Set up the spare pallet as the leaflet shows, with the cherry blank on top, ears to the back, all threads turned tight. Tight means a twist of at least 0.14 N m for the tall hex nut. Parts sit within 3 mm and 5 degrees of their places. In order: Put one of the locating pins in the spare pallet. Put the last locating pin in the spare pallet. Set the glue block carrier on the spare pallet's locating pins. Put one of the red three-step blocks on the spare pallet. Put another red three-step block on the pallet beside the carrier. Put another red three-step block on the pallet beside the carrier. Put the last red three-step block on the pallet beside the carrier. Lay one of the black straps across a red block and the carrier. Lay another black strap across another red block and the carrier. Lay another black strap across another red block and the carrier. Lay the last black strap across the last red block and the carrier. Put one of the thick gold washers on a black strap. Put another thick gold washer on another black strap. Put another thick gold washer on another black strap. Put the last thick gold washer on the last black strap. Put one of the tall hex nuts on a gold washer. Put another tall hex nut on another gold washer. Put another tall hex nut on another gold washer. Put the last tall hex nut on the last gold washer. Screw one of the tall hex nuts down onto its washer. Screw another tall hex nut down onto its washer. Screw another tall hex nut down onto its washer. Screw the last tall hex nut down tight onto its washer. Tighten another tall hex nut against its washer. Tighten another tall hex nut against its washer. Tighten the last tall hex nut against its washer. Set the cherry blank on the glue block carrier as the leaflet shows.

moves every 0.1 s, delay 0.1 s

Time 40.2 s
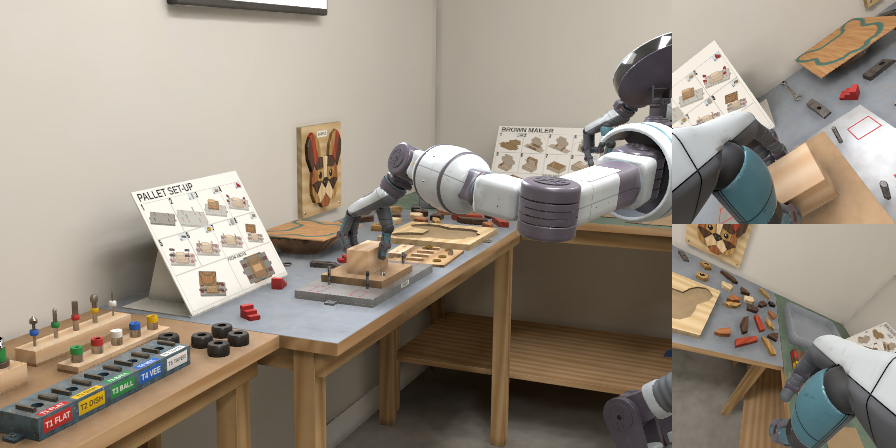C511 R701591959500600500436500577014t522534653i523582655m508555593e830567941 L517627795499600499590500457052t521478653i533406655m509406655e601582686

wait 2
L501501500t501484498i499508499m500508498
Lt499500500i500501500m500501500
Lt500501500i500499500m500499500
hold
Lt501500500i500499500m500499500
L500499500i500499500m500499500
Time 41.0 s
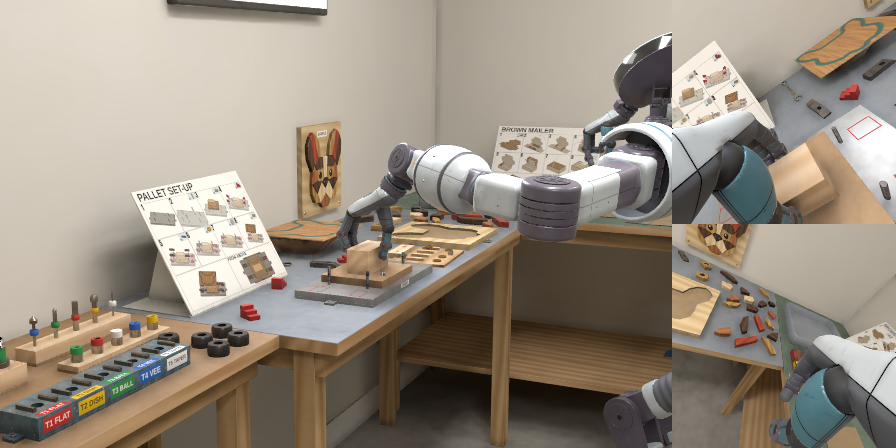C511 R701591959500600500436500577014t522534653i523582655m508555593e830567941 L517627795499600499590500457056t520481653i533405655m509404655e601582686

L500490500t500504500i500495500m500495500
L500480500t500508500i500491500m500491500
L500474502t500507500i500493500m500494500e495503503
L499475507t501503500i500498500m500498500
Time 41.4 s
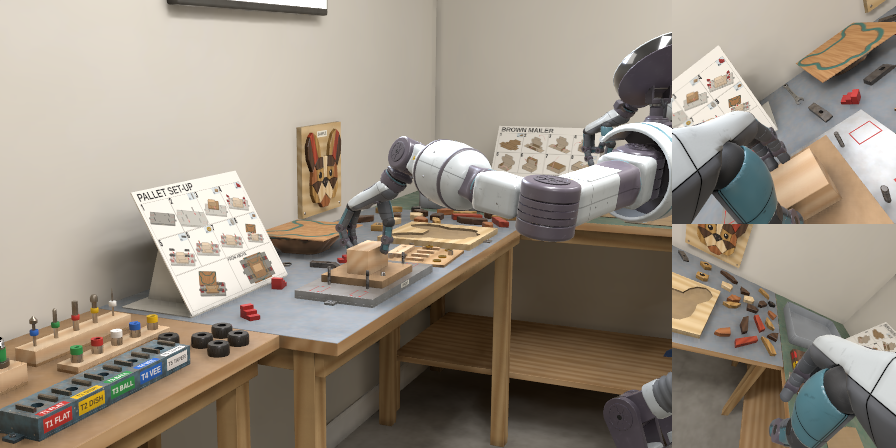C511 R701591959500600500436500577014t522534653i523582655m508555593e830567941 L517622795499600499590500457068t521486653i534398655m509398655e600582686

L498481523t501499500
L496487540
L495492553500501500500
L495495558
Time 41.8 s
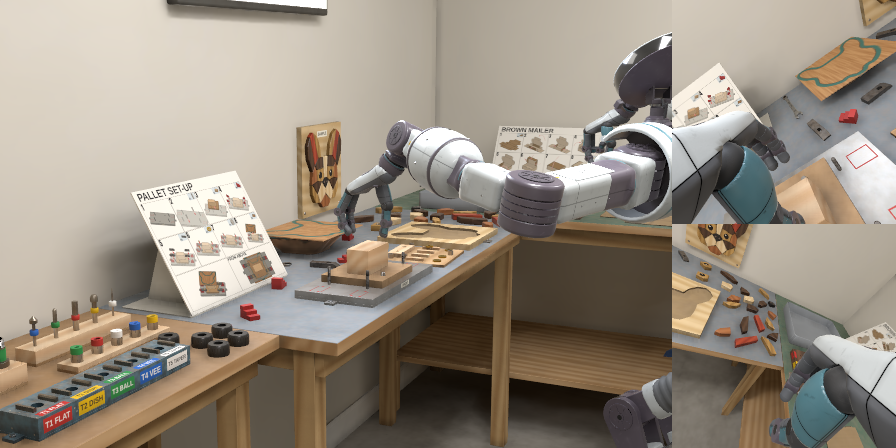C511 R701591959500600500436500577014t522534653i523582655m508555593e830567941 L516615806499600499590500457069t521487653i533397655m509397655e593581692

L496497559500502500500
L495497558
L496499558501502500500
L495500558501502501500
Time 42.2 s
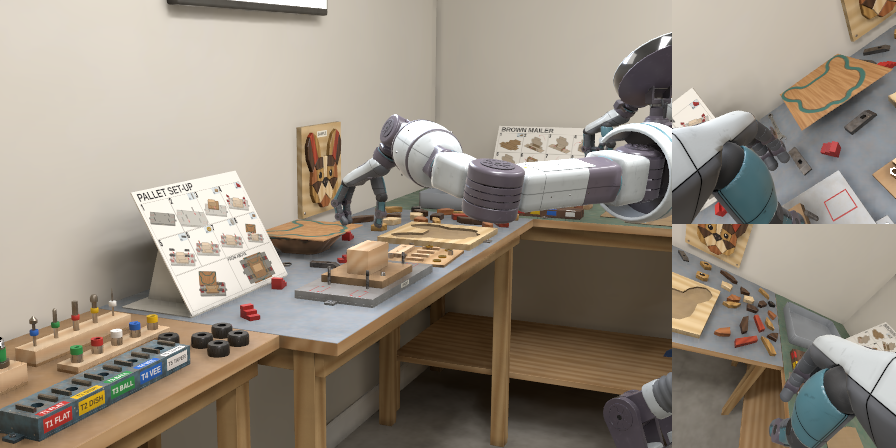C511 R701591959500600500436500577014t522534653i523582655m508555593e830567942 L514613830500600499589500455069t521486653i533397655m509397655e577577709

L495500558501502501500e472492545
L495501558500502500500e474491547
L496501558500502500500e476490549
L496503558501502500500
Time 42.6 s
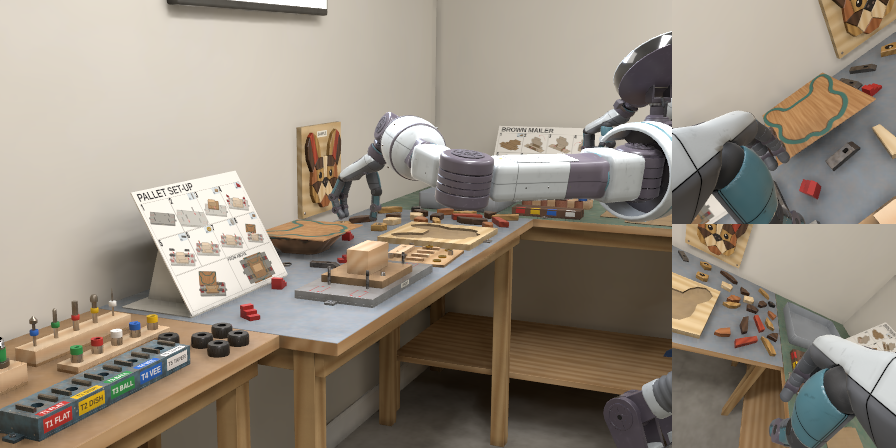C511 R701591959500600500436500577014t522534653i523582655m508555593e830567941 L512614854500600499588499452069t521486653i533397655m509397655e565574729

L495502558501502501500
L495503558501502501500
L496505558501502501500e486497553
L496506558501502501500e489495553
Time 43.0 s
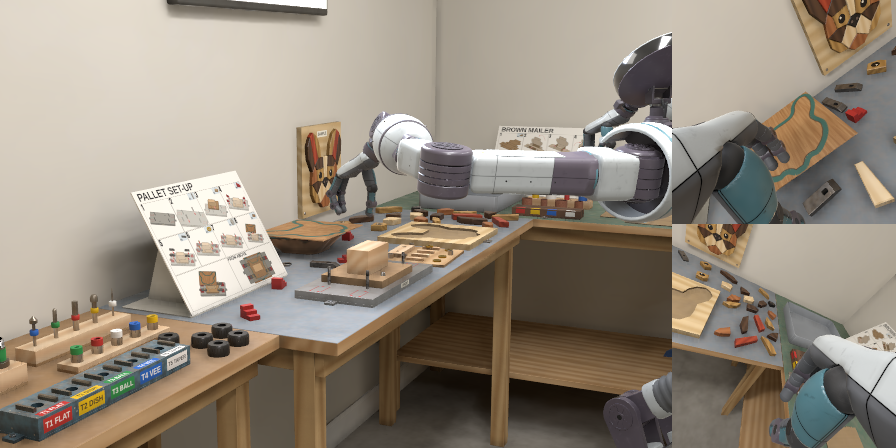C511 R701591959500600500436500577014t522534653i523582655m508555593e830567942 L510615878500600499586499450069t521486653i533397655m509397655e557572750

L495506558500502501500
L495507557501502500500
L495510557501502500500
L495511556501502501500e499500553
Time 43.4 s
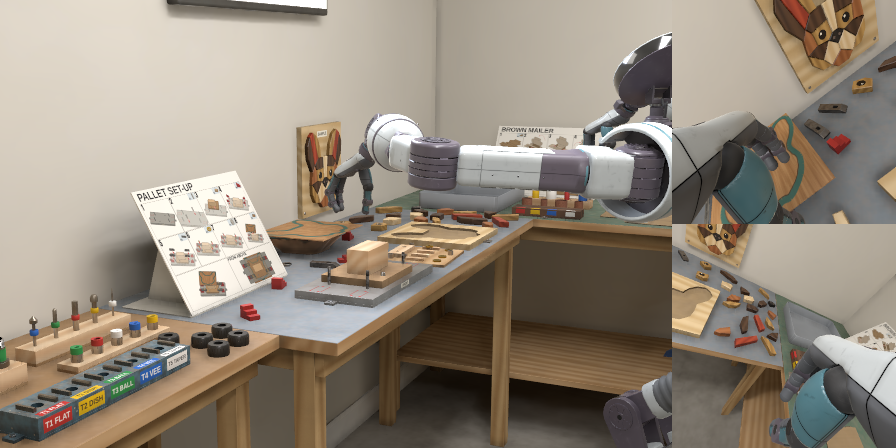C511 R701591959500600500436500577014t522534653i523582655m508555593e830567941 L508618902501600500585499447069t521486653i533397655m509397655e554571773

L495514556
L495517554501501501500
L496523547
L496527538501501501500
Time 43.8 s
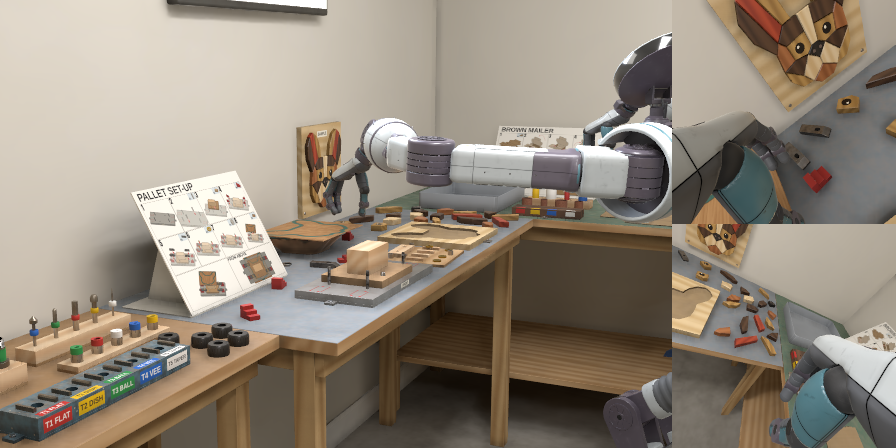C511 R701591959500600500436500577014t522534653i523582655m508555593e830567942 L506624925501600500584499446069t522486653i533397655m509397655e554572796

L497524522e504508521
L498519508
L498509500
hold
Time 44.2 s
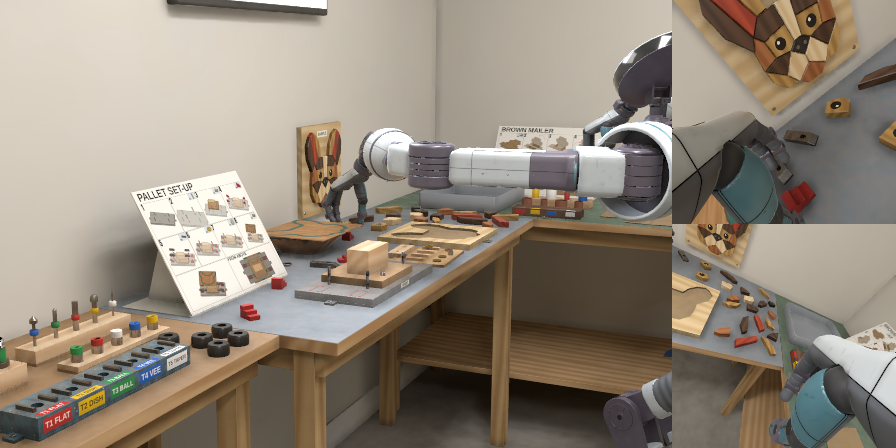C511 R701591959500600500436500577014t522534653i523582655m508555593e830567941 L505633934500600500584500445069t522486653i533397655m509397655e556575807

hold
hold
hold
L500500499
hold
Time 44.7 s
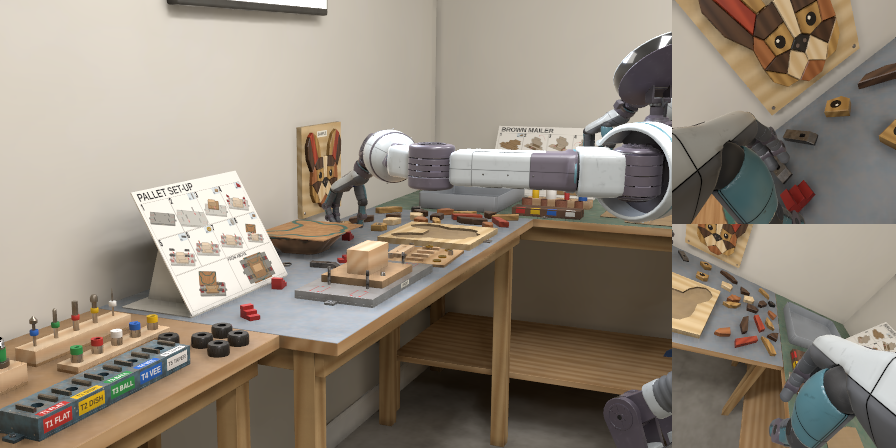C511 R701591959500600500436500577014t522534653i523582655m508555593e831567941 L505633934500600500583500445069t522486653i533397655m509397655e556576807

L499501498
hold
hold
hold
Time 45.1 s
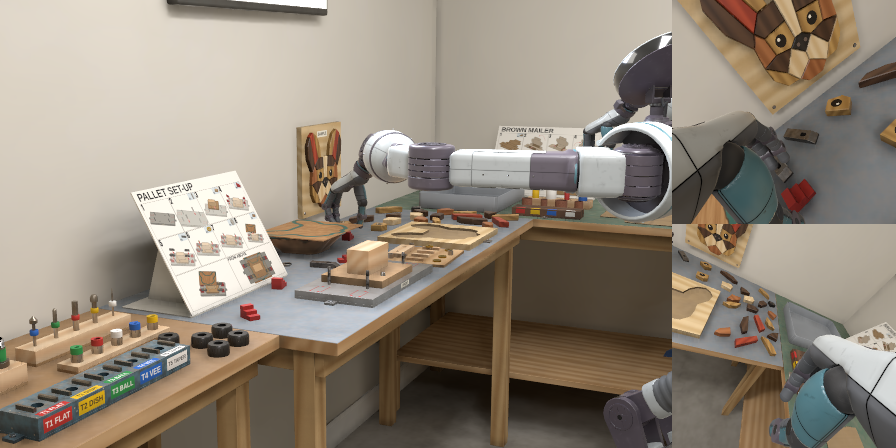C511 R701591959500600500436500577014t522534653i523582655m508555593e831567941 L505633933500600500584500445069t522486653i533397655m509397655e556576806

Lt500497500i500503500m500504500
Lt500494500i500506500m500507500
Lt500491500i500509500m500510500
Lt500489500i500510500m500511500
L500500500500496500500t500490500i500505500m500506500
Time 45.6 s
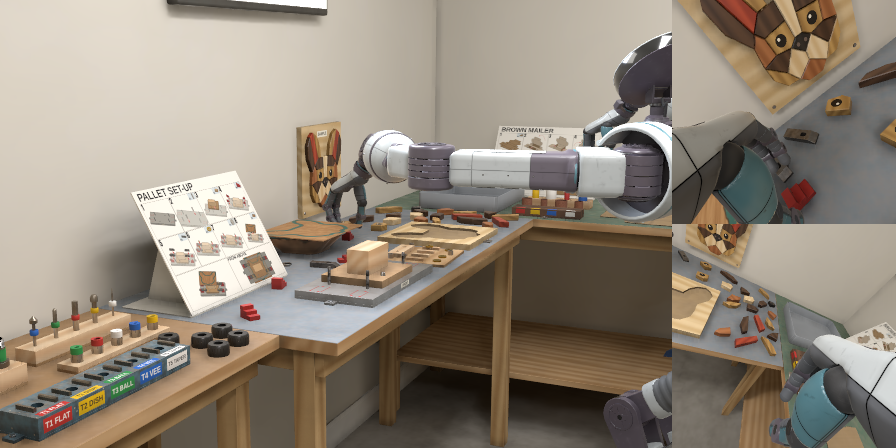C511 R701591959500600500436500577014t522534653i523582655m508555593e831567941 L505633933500600500584500445057t522481653i533403655m509404655e556576807

L500500500500492500500t500497500i500506500m500505500
L501500501500487500500t500497500i500504500
L501500500500484500500t500498499m500503499
L501500501500486500500t500491498i500505499m500505498
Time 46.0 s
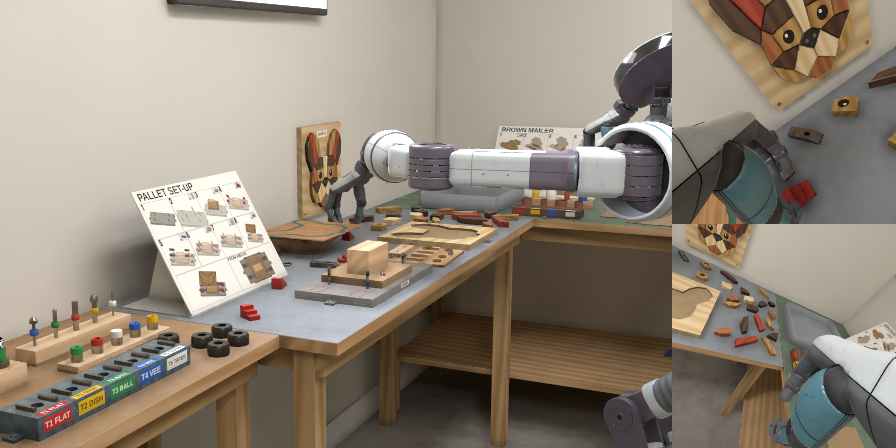C511 R701591959500600500436500577014t522534653i523582655m508555593e831567941 L505633933500600500589500454041t522473654i533411655m509412655e556576808

L500501500499491500500t500499500i500501500m500501500
L500506499499496500500m500499501
L501511498i500498500m500498501e500500498
L501517498
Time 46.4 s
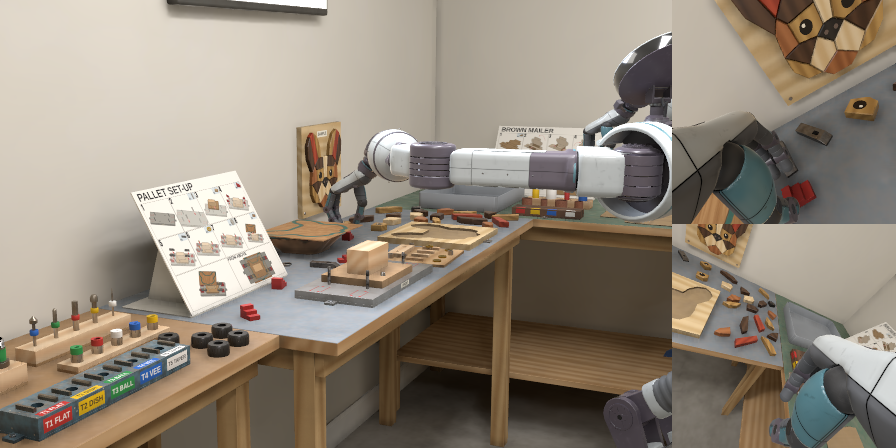C511 R701591959500600500436500577014t522534653i523582655m508555593e831567941 L505634933500600500595500467035t522470653i533414655m509414655e557576812

L501519499
L500518499
L500513500
L500506500
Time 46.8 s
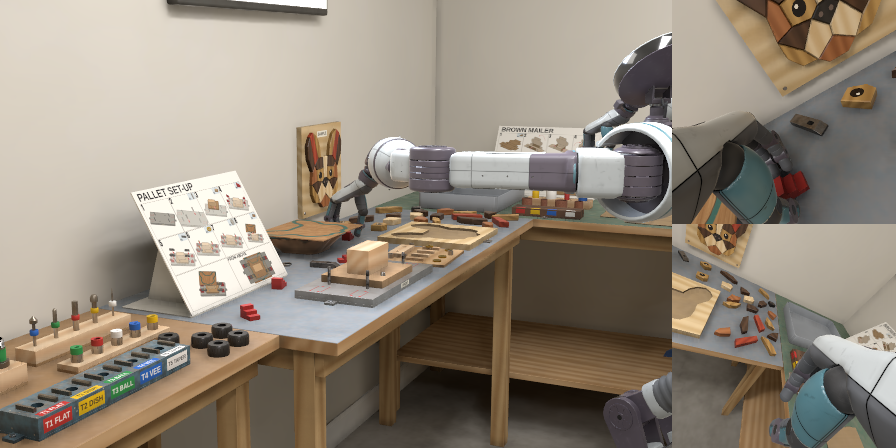C511 R701591959500600500436500577014t522534653i523582655m508555593e830567941 L505642932500600500595500467037t522471653i533413654m509413655e557579811

hold
hold
hold
hold
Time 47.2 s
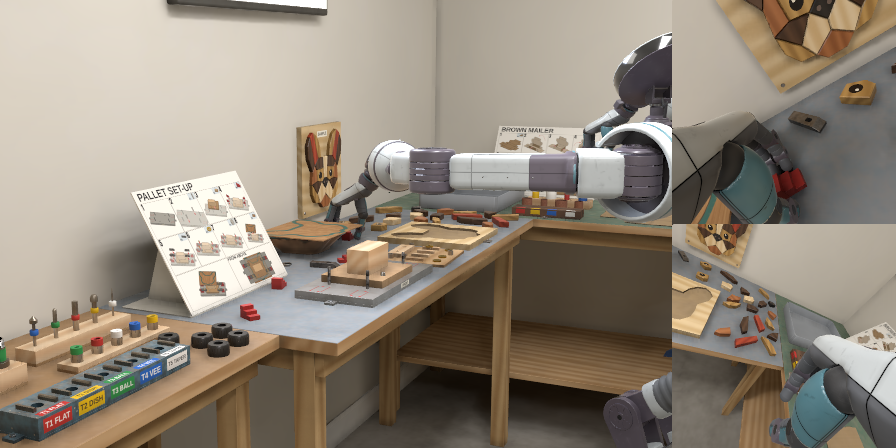C511 R701591959500600500436500577014t522534653i523582655m508555593e830567941 L505643932500600500595500467038t522471653i533413654m509413655e557579811

hold
L499500501
hold
L500500501
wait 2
Lt500496500i500503500m500504500
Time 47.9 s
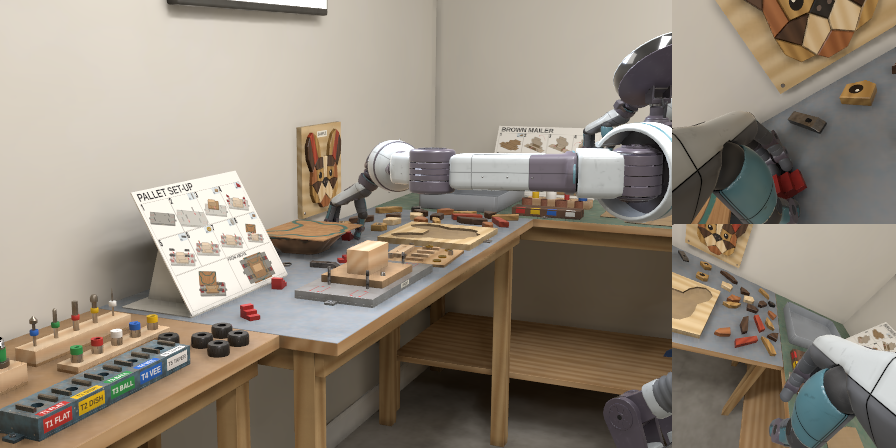C511 R701591959500600500436500577014t522534653i523582655m508555593e830567941 L505643932500600500595500467038t522471653i533413654m509413655e557580811

Lt500492500i500506500m500508500
Lt500489500i500509500m500511500
Lt500490500i500510500m500506500
Lt500500499i500499500m500501499
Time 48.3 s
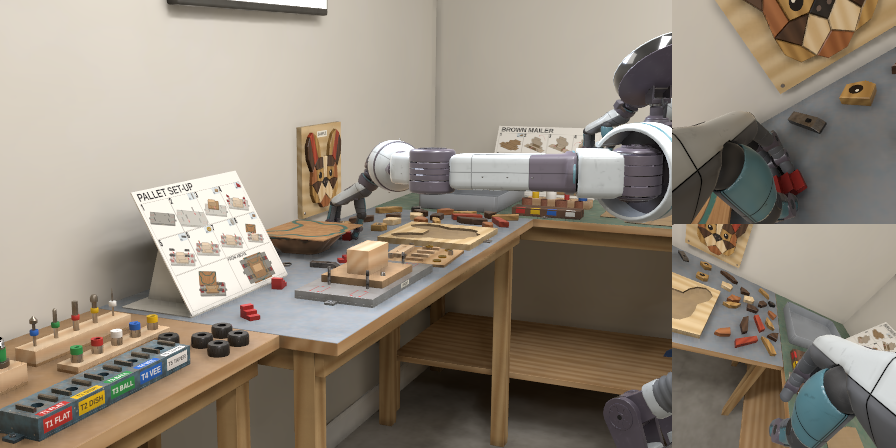C511 R701591959500600500436500577014t522534653i523582655m508555593e830567941 L505643932500600500595500467023t522464654i534419655m509421655e557580812

L500500500t500495498i499499499m499502498
L500497500t501490496i499502498m499505497
L500492500t501488496i499504498
L500484499t501488497i500506499m500507498
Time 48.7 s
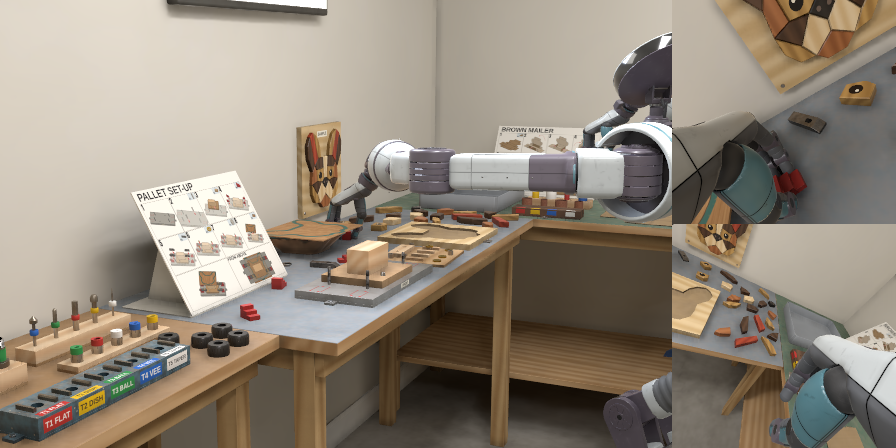C511 R701591959500600500436500577014t522534653i523582655m508555593e830567941 L505642932500600500595500467022t522462653i533419654m509421654e557579811

L500476497
L500464488e497483487
L501456477t500489497e495480476
L501457464e494480462
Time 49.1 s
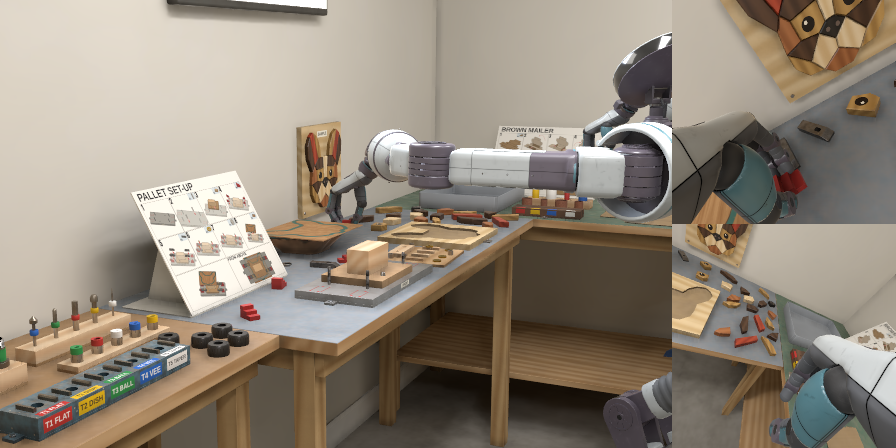C511 R701591959500600500436500577014t522534653i523582655m508555593e831567941 L505631929500600500594500467021t522462653i534420654m509421655e556576809

L501463456500501500500e494484455
L500470451
L501476448
L501480446499501499500
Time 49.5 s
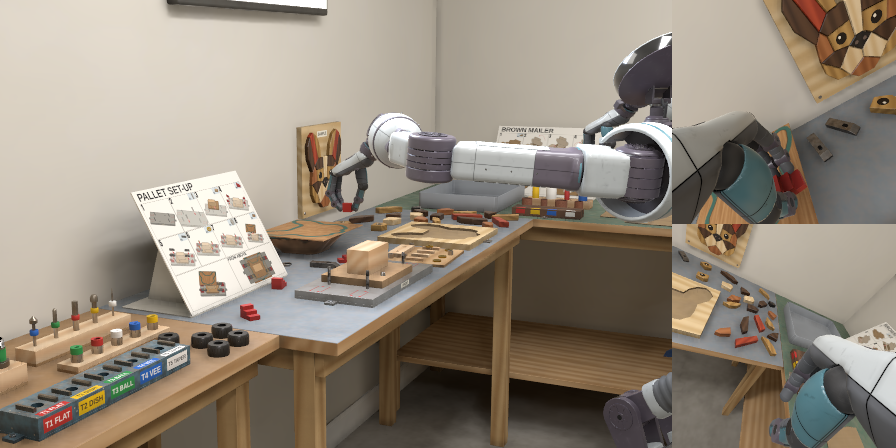C511 R701591959500600500436500577014t522534653i523582655m508555593e831567941 L506617911499600500594501467021t522462653i534420654m509421655e554569792

L501482445e501497447
L502485444500502499500e504496445
L502487443
L501488443
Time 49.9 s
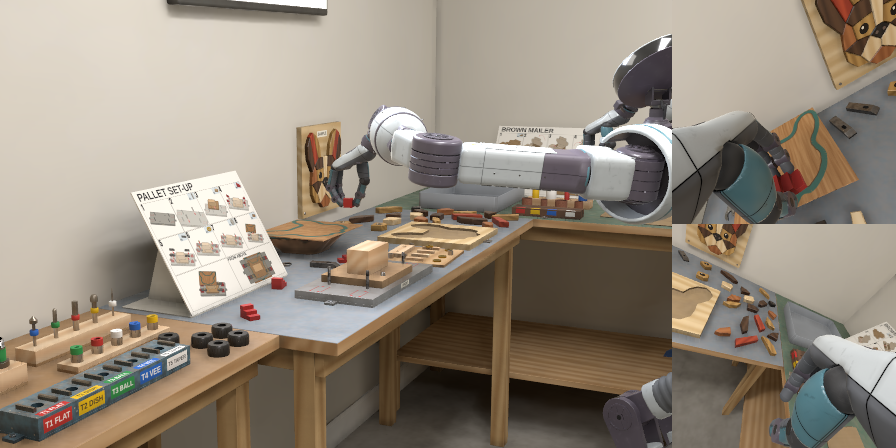C511 R701591959500600500436500577014t522534653i523582655m508555593e830568942 L506610889499600501593501465021t522462653i534420654m509421655e554568769

L501493443499501499500
L501493443
L501494443499501499500
L501495442499501499500e517505449
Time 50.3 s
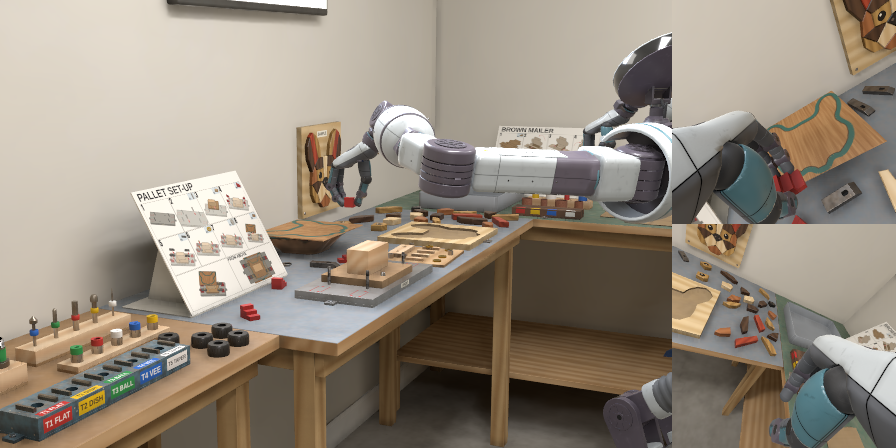C511 R701591959500600500436500577014t522534653i523582655m508555593e830568941 L507607865499600500593501464021t522462653i534420654m509421655e558570747

L501496442499502499500e520506451
L501497442e523508451
L502499443e525509453
L502499444500501500500
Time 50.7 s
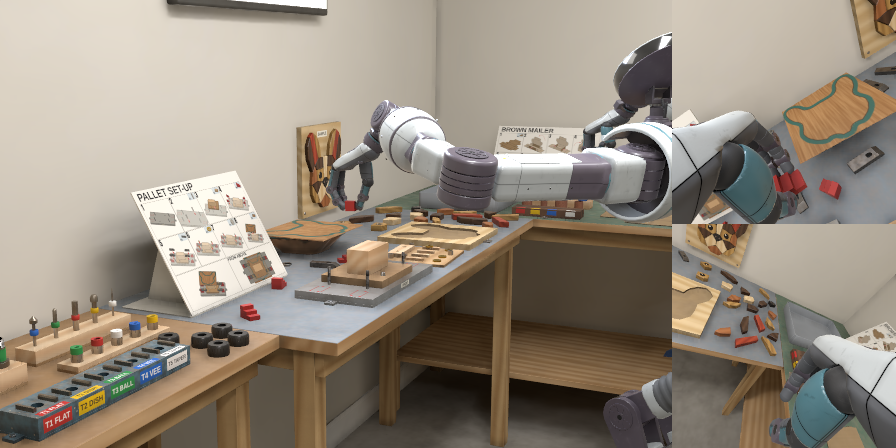C511 R701591959500600500436500577014t522534653i523582655m508555593e831567941 L508605842500600500592500462021t522462653i534420654m509421655e567573727

L501500443
L501502442500501499500
L502503443500501499500
L501504443e532513462
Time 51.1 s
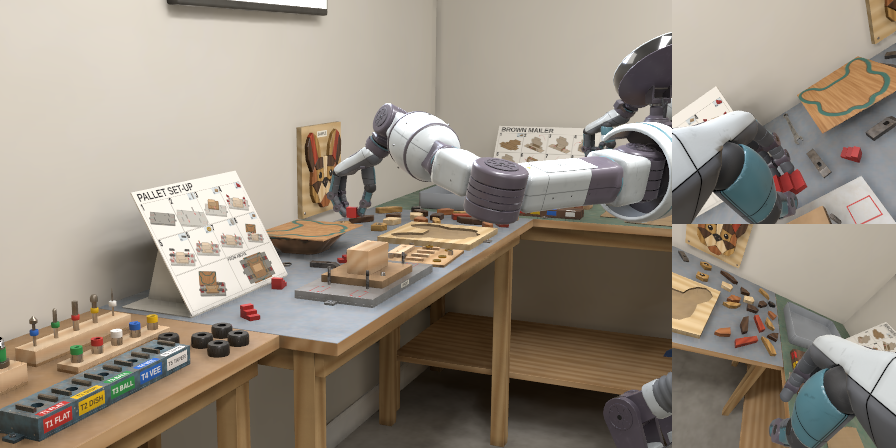C511 R701591959500600500436500577014t522534653i523582655m508555593e831567941 L509606818500600501592500460021t522462653i534420654m509421655e579577708

L501506444499501500500e533515465
L501508444499502500500e534514467
L502508444e535511468
L502511443500501499500e537511472
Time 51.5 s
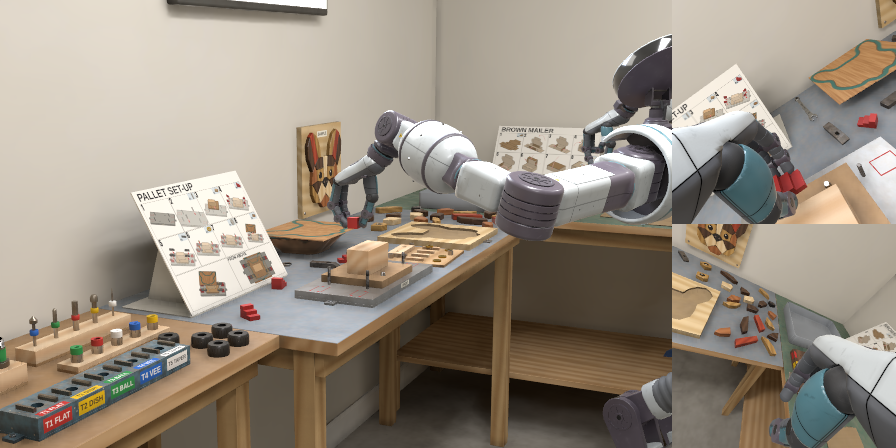C511 R701591959500600500436500577014t522534653i523582655m508555593e830568942 L509609795499600500591501458021t522462653i534420654m509421655e593582693

L502513444500501499500e536511474
L501516445e536511476
L501520447e535511479
L501525450499501500500e534511481
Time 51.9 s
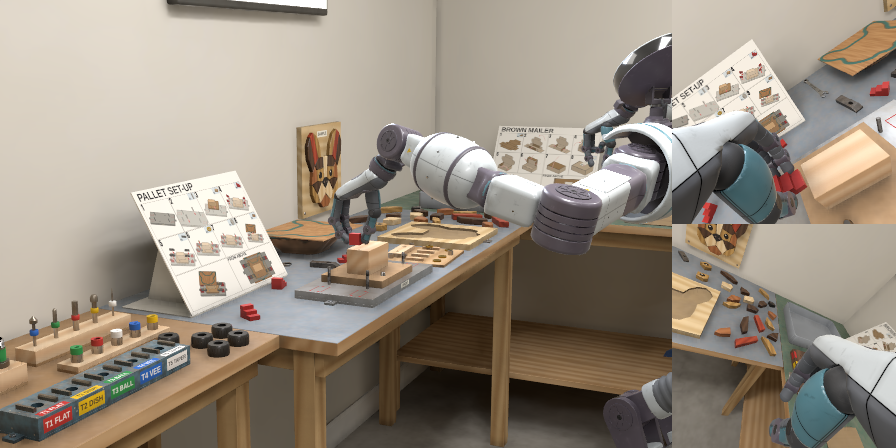C511 R701591959500600500436500577014t522534653i523582655m508555593e830568941 L510615772500600500590500457021t522462653i534420654m509421655e608587681

L501529454e533510483
L501535463e527508487
L500535474e520507491
L500529487e510505496
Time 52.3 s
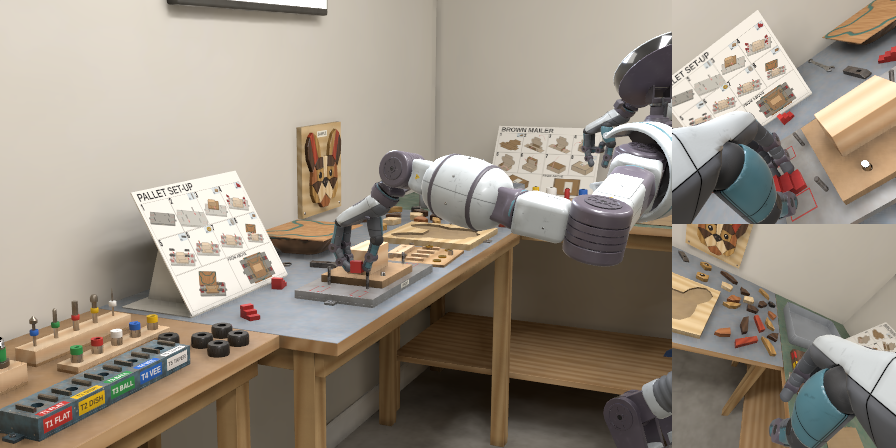C511 R701591959500600500436500577014t522534653i523582655m508555593e831567941 L511628754500600500590500456021t522462653i534420654m509421655e621591674

L500519495
L501509500
L501503500
Li499506498
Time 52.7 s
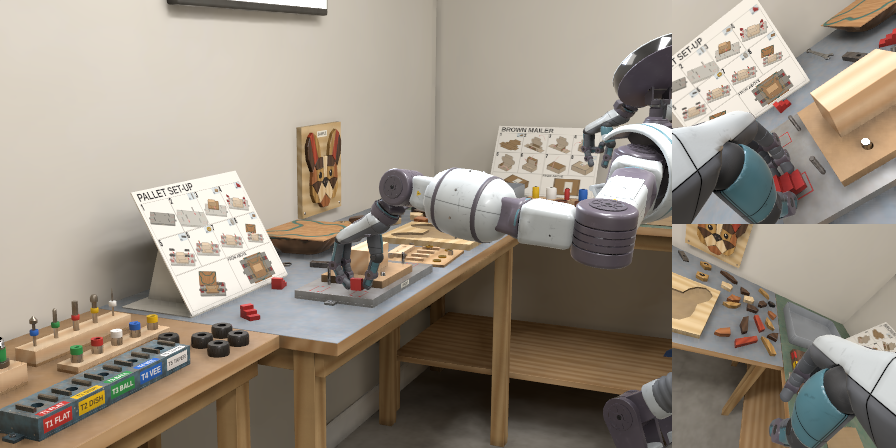C511 R701591959500600500436500577014t522534653i523582655m508555593e830568942 L511635752500600500590500456021t522462653i534420654m509421655e624592673

hold
hold
L499502501502503500500
L499505501503505501500
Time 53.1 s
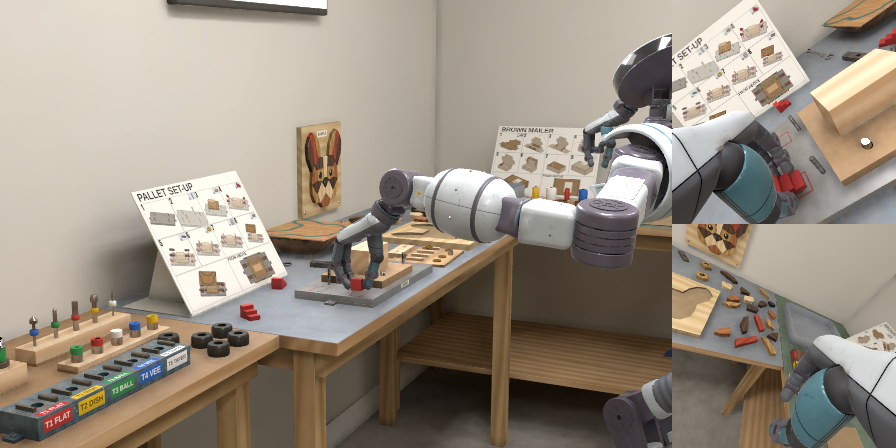C511 R701591959500600500436500577014t522534653i523582655m508555593e830568942 L511635752500600500590500456021t522462653i534420654m509421655e624592673

L500507500502504501500
L500506500
L500504500
L500502500
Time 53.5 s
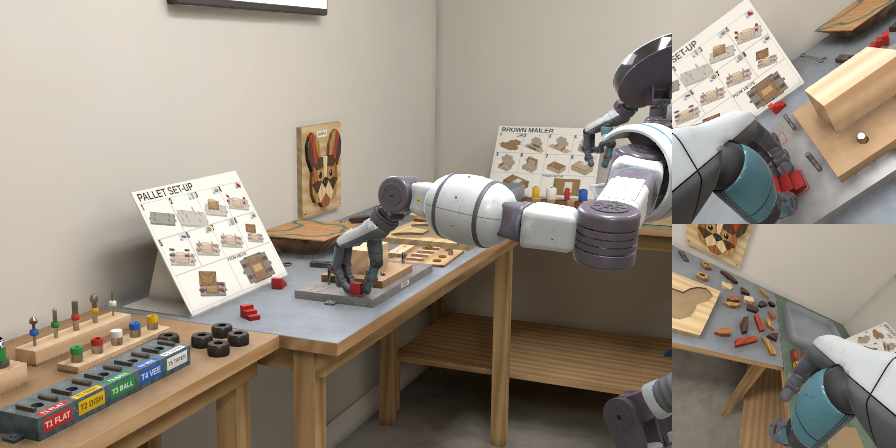C511 R701591959500600500436500577014t522534653i523582655m508555593e830568942 L510638753499600502588502452021t522462653i534420654m509421655e625593673

hold
hold
L500501500t500494499i500503500m500504499
Lt499500500i500501500m500501500
Lt500501500i500499500m500499500
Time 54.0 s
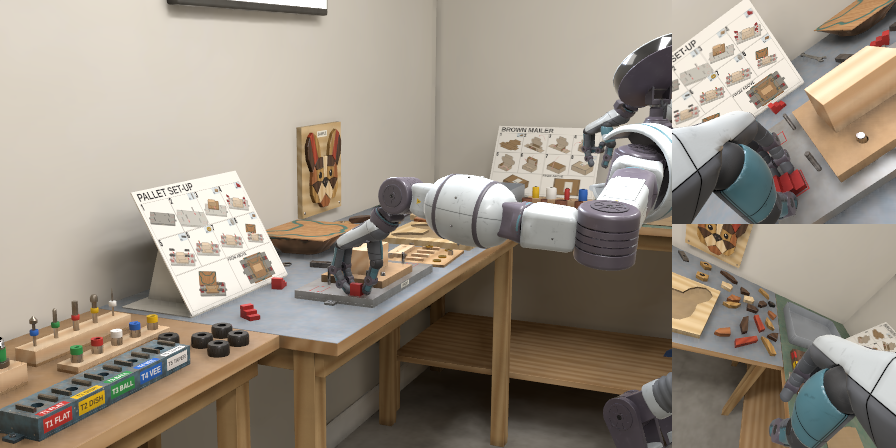C511 R701591959500600500436500577014t522534653i523582655m508555593e830568942 L510638753499600502588502452022t522462653i534420654m509421655e625593673

L500500499
L500492499t500501500i500499500m500499500
L499484499t500501500i500499500m500499500e498500501
L497478499t500505500i500495500m500495500e496502502
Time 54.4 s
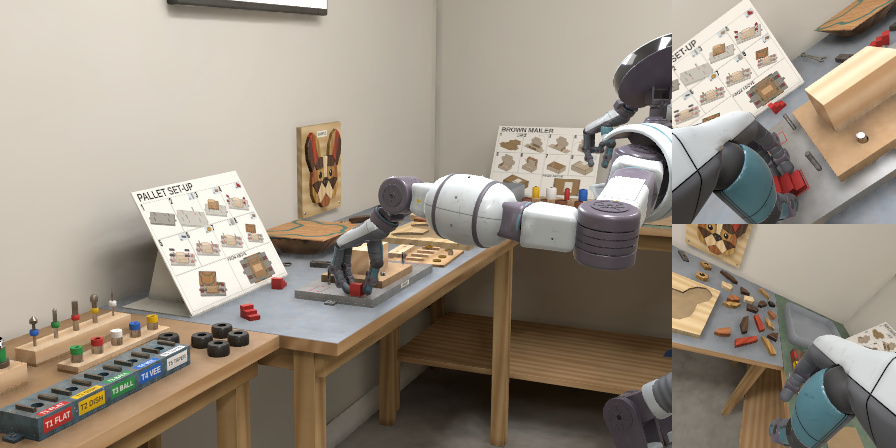C511 R701591959500600500436500577014t522534653i523582655m508555593e830568942 L510637752499600502588502452025t521464653i534418654m509420655e625593672

L492478496500498500500t500507500i500494500m500493499
L478482489500492500500t500505500i500496500
L464487483500485499500e479491509
L454491479499478499500t500501500e474491512
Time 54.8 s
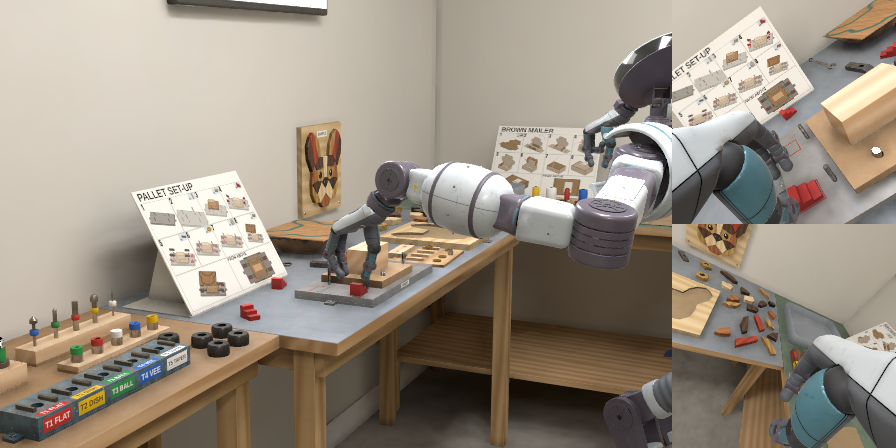C511 R701591959500600500436500577014t522534653i523582655m508555593e830567941 L506629750499600503590502456037t521470653i534413654m509413654e622592674

L451495477499472500500e472490514
L451497476499469500500e469489517
L451499476499468501500e468490519
L451501476498468501500e464488523
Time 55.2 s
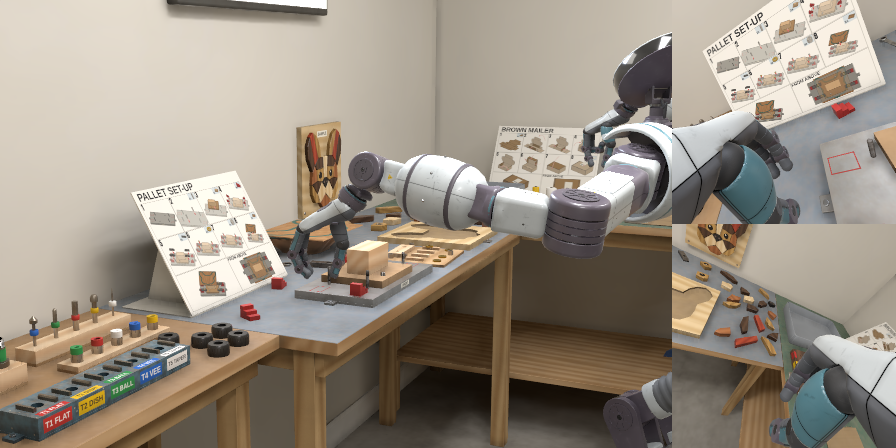C511 R701591959500600500436500577014t522534653i523582655m508555593e830567941 L487626741500600502600500491038t521471653i534413654m509412654e611588680

L451503476498468500500e464488526
L451504477499469500500e461489531
L452507477498471501500
L458511479498478501500
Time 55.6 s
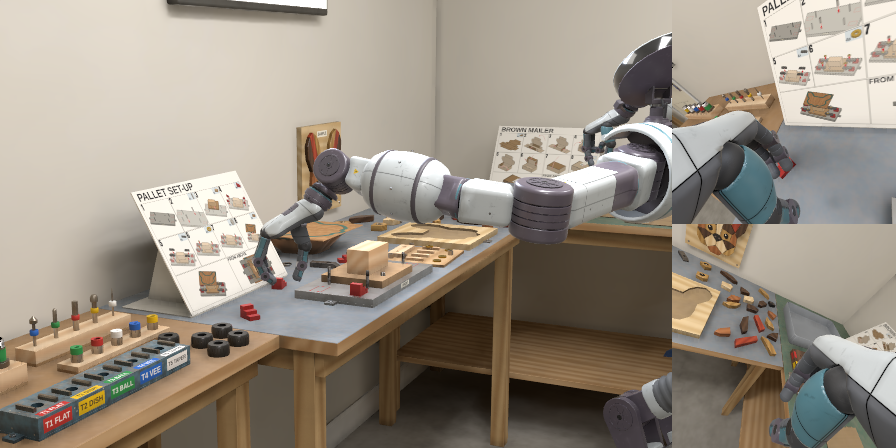C511 R701591959500600500436500577014t522534653i523582655m508555593e830567941 L467627731501600502594499535038t521471653i534413654m509412654e595583690

L466514483498486501500
L480514489
L492513496499498501500
L499508499
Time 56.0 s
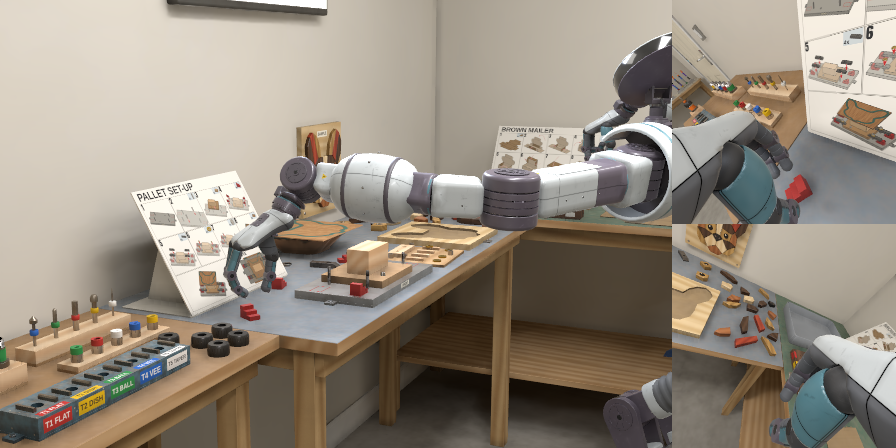C511 R701591959500600500436500577014t522534653i523582655m508555593e830567941 L453632724501600501583499555038t521471653i534413654m509412654e584580701

hold
hold
hold
L497506500500498500500
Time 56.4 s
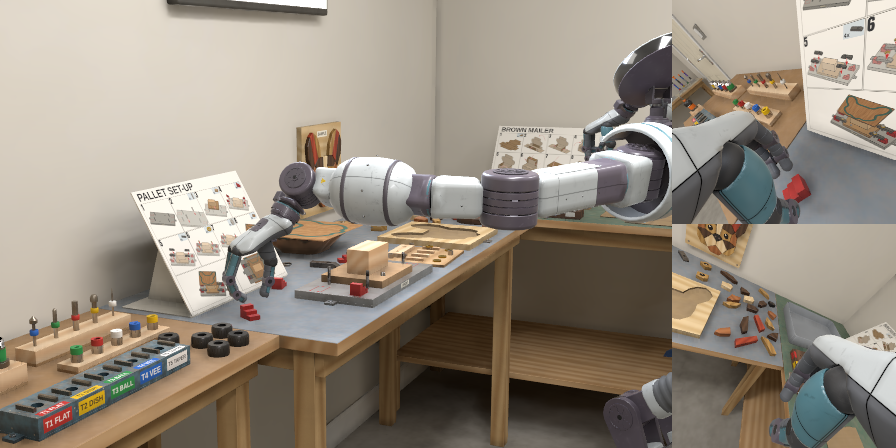C511 R701591959500600500436500577014t522534653i523582655m508555593e830567941 L453634723500600500583500555038t521471653i534413654m509412654e584580701

L495512500500497500500
L495518500
L497521500500498500500
L498518500
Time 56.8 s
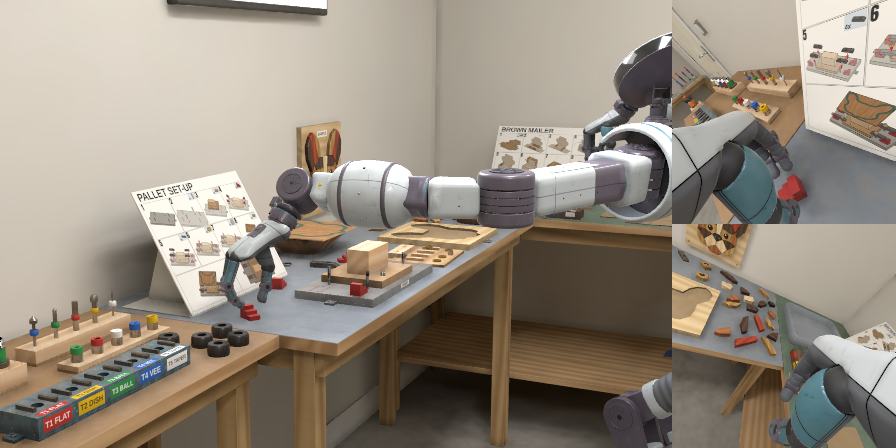C511 R701591959500600500436500577014t522534653i523582655m508555593e830567941 L451638723500600500582500558038t521471653i534413654m509412654e583580703

L499512500
L500506500
hold
hold
